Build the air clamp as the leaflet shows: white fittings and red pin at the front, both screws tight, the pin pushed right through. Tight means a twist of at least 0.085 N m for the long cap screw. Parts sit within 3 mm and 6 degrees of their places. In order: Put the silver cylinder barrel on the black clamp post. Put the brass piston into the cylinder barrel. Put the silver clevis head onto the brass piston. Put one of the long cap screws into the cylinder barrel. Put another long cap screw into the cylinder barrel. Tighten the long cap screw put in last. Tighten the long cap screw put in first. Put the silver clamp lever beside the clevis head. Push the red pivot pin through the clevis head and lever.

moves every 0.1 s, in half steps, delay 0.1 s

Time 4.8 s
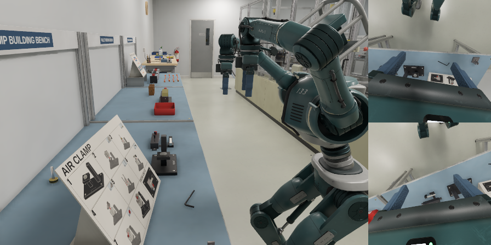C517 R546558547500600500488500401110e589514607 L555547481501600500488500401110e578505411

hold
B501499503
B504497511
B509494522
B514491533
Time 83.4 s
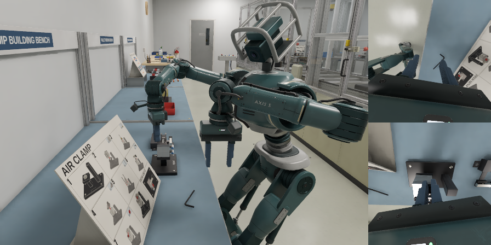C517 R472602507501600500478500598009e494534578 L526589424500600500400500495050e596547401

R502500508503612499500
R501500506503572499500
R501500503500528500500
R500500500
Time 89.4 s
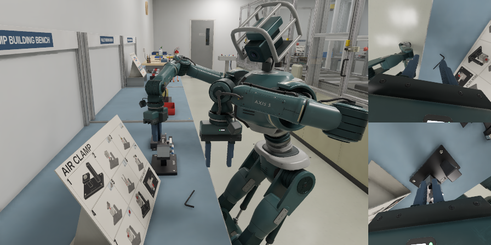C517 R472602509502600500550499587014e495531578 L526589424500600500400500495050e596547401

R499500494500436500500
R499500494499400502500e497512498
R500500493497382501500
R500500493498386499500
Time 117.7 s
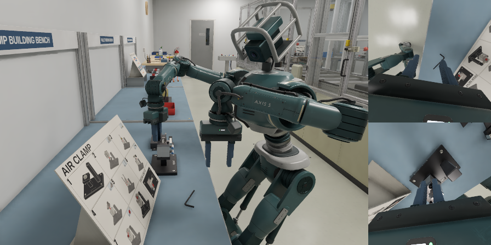C517 R472602508501600500550499586018e494532579 L526589424500600500400500495050e596547401

R498500499500472500500
R499500497500436500500
R499500494498400499500
R498500492497384501500
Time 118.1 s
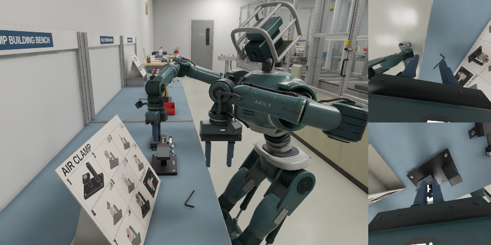C517 R472602508501600500519499598013e494532578 L526589424500600500400500495050e596547401

R500500493497386501500
R501500496499428502500
R501500498500472500500
hold
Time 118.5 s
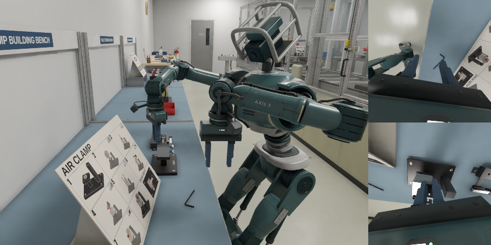C517 R472602506501600500456501590013e493536578 L526589424500600500400500495050e596547401

R500500500
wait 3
R499500502
hold
hold
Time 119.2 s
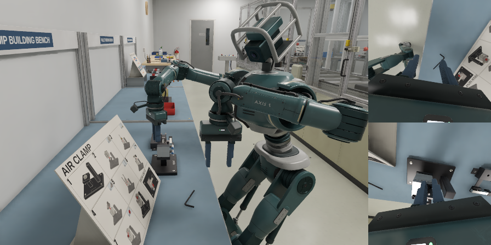C517 R472602507501600500455501589013e493536578 L526589424500600500400500495050e596547401

hold
R500500500500502500487
R500500500500504500500
R500500500500512500500
R499500502500528500500
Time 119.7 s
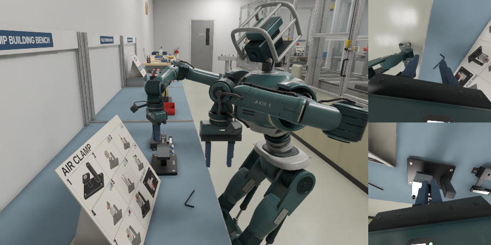C517 R472602507501600500457501590009e493536578 L526589424500600500400500495050e596547401

R498500506502564501500
R500500507503600499500e507478500
R502500508503618499500
R502500508503612499500
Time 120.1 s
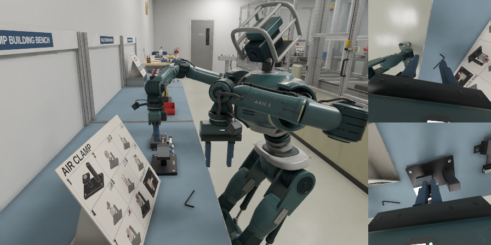C517 R472602508501600500510500599008e494534578 L526589424500600500400500495050e596547401

R502500504501572498500
R502500501500528500500
R500500500
hold
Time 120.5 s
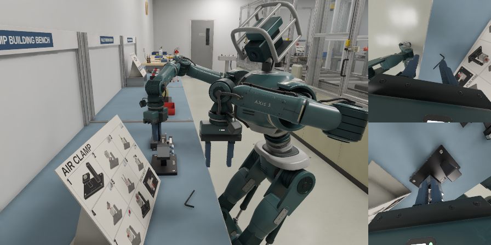C517 R472602509501600500551499586008e495531578 L526589424500600500400500495050e596547401

R500500500500500500510
R500500500500500500505
R498500499500496500500
R498500499500486500500
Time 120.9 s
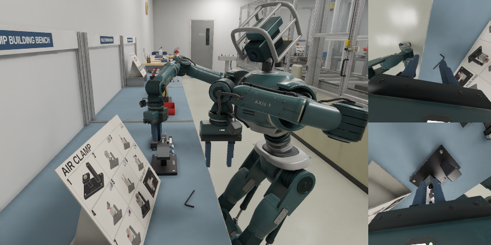C517 R472602509501600500550499586013e495531578 L526589424500600500400500495050e596547401

R499500497500472500500
R501500496500436500500
R500500493498400499500
R500500493497382501500
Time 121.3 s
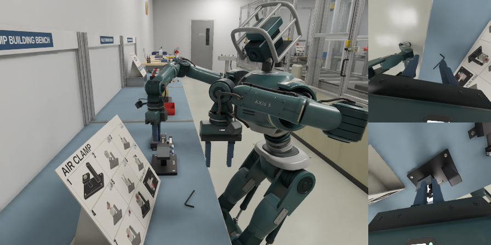C517 R472602508502600500518499598013e494532578 L526589424500600500400500495050e596547401

R500500493497388501500
R501500496499428502500
R499500497500472500500
hold
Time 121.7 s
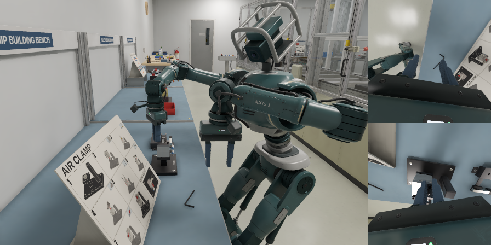C517 R472602507501600500456501590013e493536578 L526589424500600500400500495050e596547401

R500500500
R502500501500502500487
hold
R499500502500504500500
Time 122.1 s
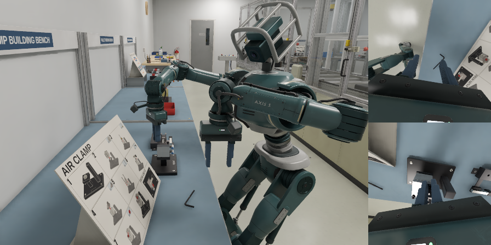C517 R472602507502600500455501589009e493536578 L526589424500600500400500495050e596547401

R499500502500512500500
R499500502500528500500
R498500506502564501500e504484501
R500500507503600499500
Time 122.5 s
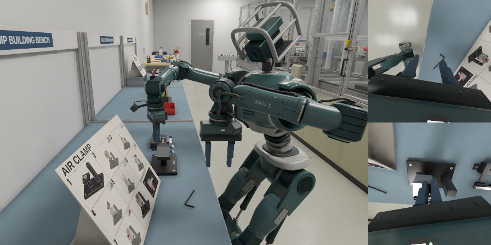C517 R472602507502600500470501595008e493536578 L526589424500600500400500495050e596547401

R500500507503618499500
R502500508503612499500
R501500506502572501500
R501500503500528500500
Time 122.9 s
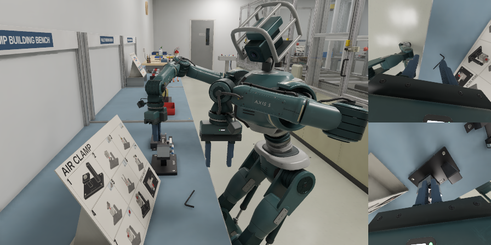C517 R472602509501600500546500589008e494532579 L526589424500600500400500495050e596547401

R500500500
hold
R500500500500500500510
R500500500500500500505
R498500499500496500500
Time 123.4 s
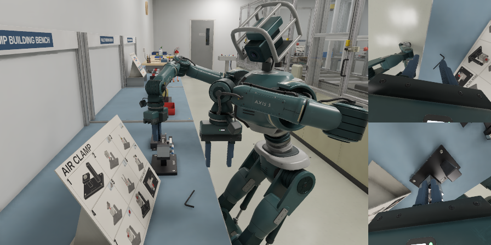C517 R472602509501600500551500586011e494531579 L526589424500600500400500495050e596547401

R498500499500486500500
R499500497500472500500
R501500496500436500500
R500500493500400500500
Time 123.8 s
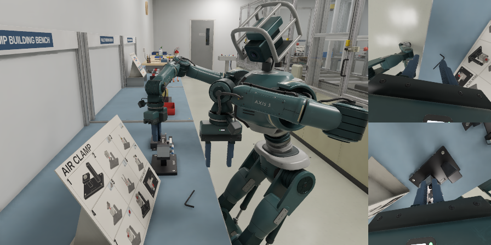C517 R472602508501600500542500591013e494532579 L526589424500600500400500495050e596547401

R500502493497382501500e496512495
R500500493497388501500
R501498496499428502500
R499500497500472500500
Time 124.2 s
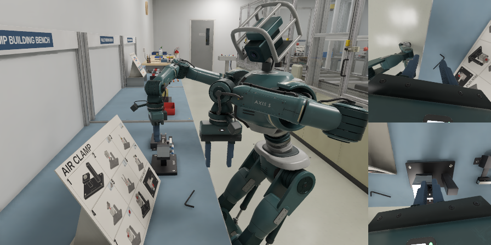C517 R472602507501600500467501594013e493535578 L526589424500600500400500495050e596547401

hold
hold
R502500501500502500487
R502500501500504500500
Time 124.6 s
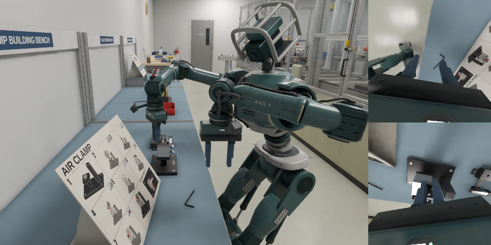C517 R472602507501600500455501589013e493536578 L526589424500600500400500495050e596547401

R499500502500512500500
R499500502500528500500
R499500504503566499500
R500500507503600499500
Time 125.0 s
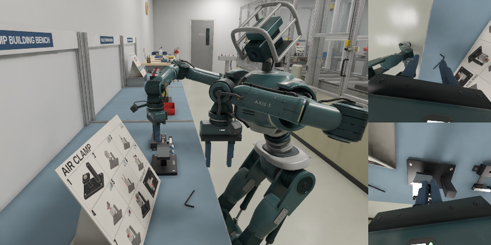C517 R472602507501600500465501593008e493535578 L526589424500600500400500495050e596547401

R502500508502616501500
R502500508502612501500
R502500504501572498500
R502500501501528498500
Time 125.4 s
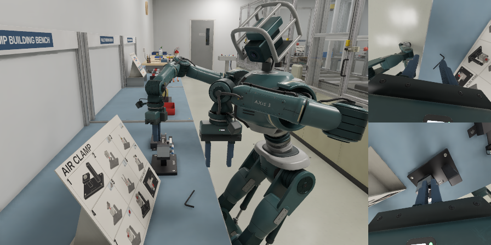C517 R472602508501600500540500592008e494532578 L526589424500600500400500495050e596547401

hold
hold
R501500498500500500510
R502500497500498500505
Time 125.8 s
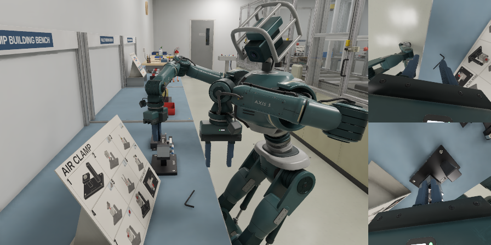C517 R472602509502600500551499586008e494531578 L526589424500600500400500495050e596547401

R502500497500490500500
R500500500500478500500
R499500497499444502500
R499500494497412501500
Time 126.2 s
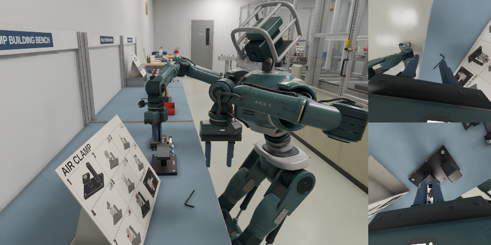C517 R472602508501600500539499592013e494532578 L526589424500600500400500495050e596547401

R499500494498396499500
R501500496498400499500
R499500497499436502500
R500500500500476500500
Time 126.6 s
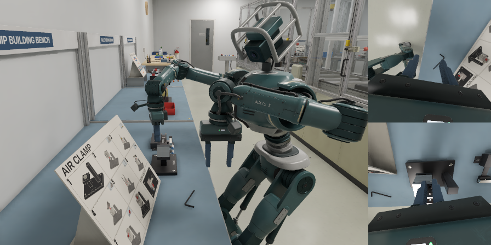C517 R472602507502600500471501596013e493535578 L526589424500600500400500495050e596547401

R500500500500496500500
hold
R500500500500500500487
R500498500500502500500
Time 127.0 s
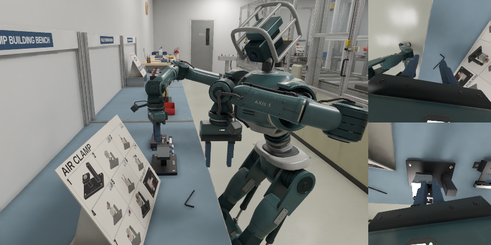C517 R472602507502600500467500594013e493536578 L526589424500600500400500495050e596547401

hold
R499500502500508500500
R499500502500518500500
R498500503502544501500e504488498
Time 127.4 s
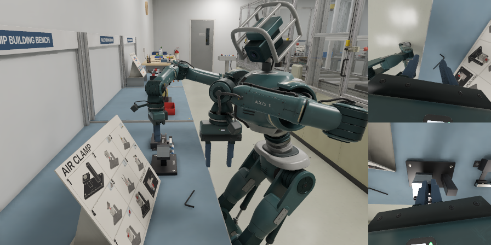C517 R472602507502600500471501596009e493536578 L526589424500600500400500495050e596547401

R499500504502572501500
R499500504502586501500
R499500504501582498500
R501500503501552498500
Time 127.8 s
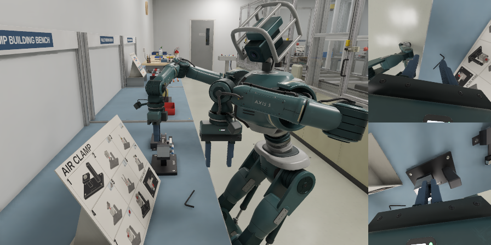C517 R472602508501600500521500598009e494533578 L526589424500600500400500495050e596547401

hold
hold
hold
R500498500502500501510
R500498500502498501505
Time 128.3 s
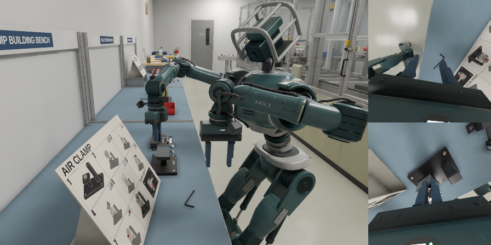C517 R472602508502600500536499593009e494533579 L526589424500600500400500495050e596547401

R500500500500492500500
R498502499500482500500
R499500497500456500500
R501500496498428499500
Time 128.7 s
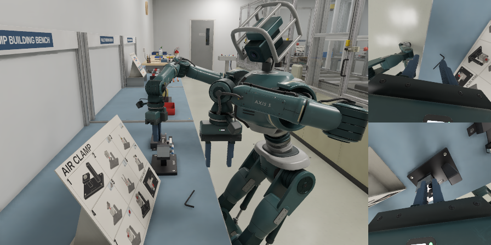C517 R472602508501600500530499595014e494533578 L526589424500600500400500495050e596547401

R501500496498414499500
R499500497497420501500
R499500497499450502500e500500500
R501500498500480500500
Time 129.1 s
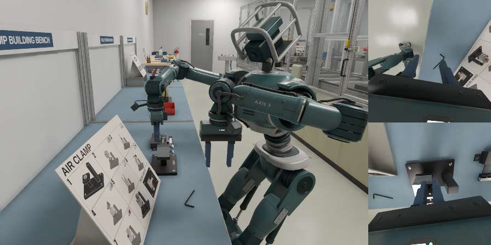C517 R472602507502600500475500597014e493536578 L526589424500600500400500495050e596547401

hold
hold
R500500500500502500486
R500500500500504500500
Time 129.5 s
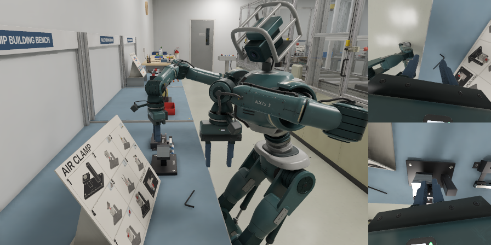C517 R472602507502600500466500594014e493535578 L526589424500600500400500495050e596547401

R499500502500508500500
R499500502500518500500
R499500502500544500500
R499500504502572501500
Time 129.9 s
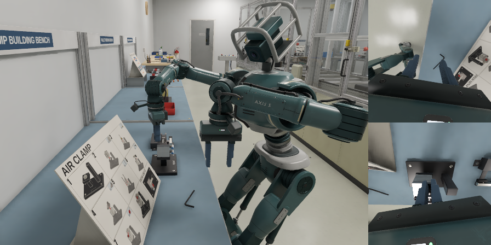C517 R472602507502600500473501596009e493535578 L526589424500600500400500495050e596547401

R501500506502586501500
R501500506503580499500
R501502503501552498500
hold
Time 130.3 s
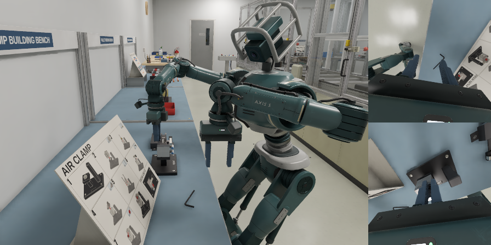C517 R472602508501600500527500596008e494533578 L526589424500600500400500495050e596547401

R500502500500504500500
hold
R500502500500500500510
R500502500500500500506
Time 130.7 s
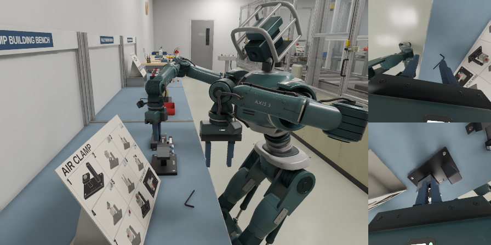C517 R472602508502600500536499593008e494532578 L526589424500600500400500495050e596547401

R500502500500498500500
R500500500500492500500
R499500497500482500500
R498500496500456500500
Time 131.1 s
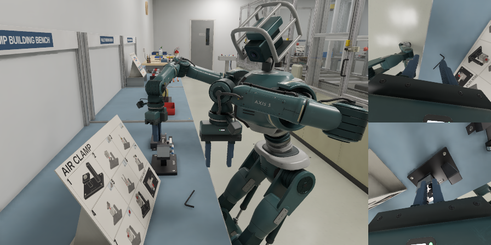C517 R472602508502600500534499594014e494533578 L526589424500600500400500495050e596547401

R501500496499428502500
R501498496497414501500
R499498497498420499500
R499500497500450500500
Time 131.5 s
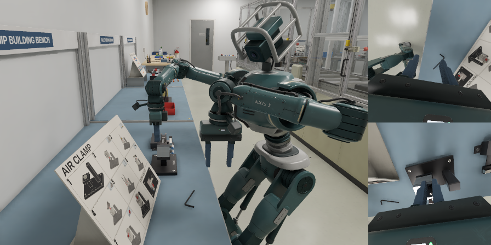C517 R472602507501600500489500599014e493535578 L526589424500600500400500495050e596547401

R501502498500480500500
hold
hold
R499498502500502500486
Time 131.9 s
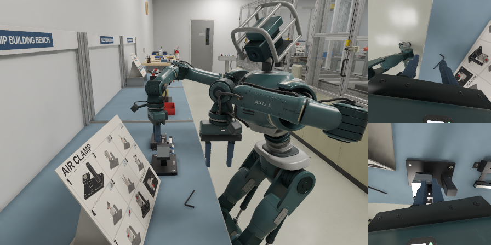C517 R472602507502600500466500594014e493536578 L526589424500600500400500495050e596547401

R499498502500504500500
R499500502500508500500
R499500502500518500500
R498500503502546501500e506486499
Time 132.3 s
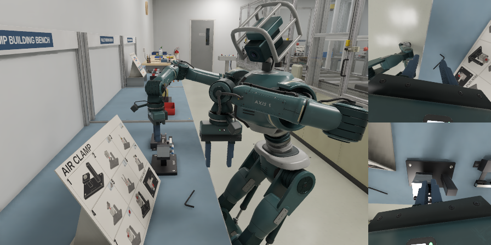C517 R472602507502600500469501595009e493536578 L526589424500600500400500495050e596547401

R499500504502572501500
R499500504502586501500
R501500506503582499500
R501500503501552498500
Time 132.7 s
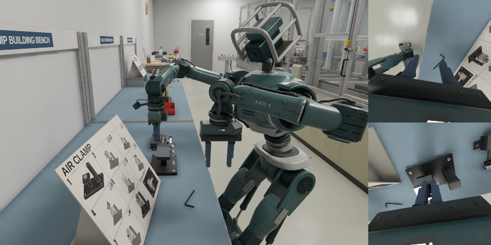C517 R472602508501600500514500599009e494533578 L526589424500600500400500495050e596547401

hold
hold
hold
R500500500500500500510
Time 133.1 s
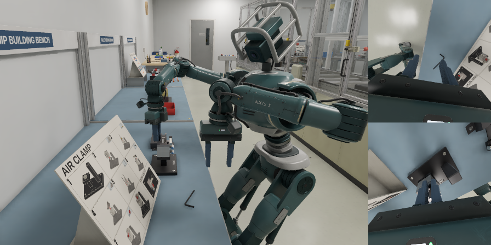C517 R472602508502600500536499593008e494532578 L526589424500600500400500495050e596547401

R500500500500498500505
R501500498500492500500
R501500498500482500500
R499500497499456502500
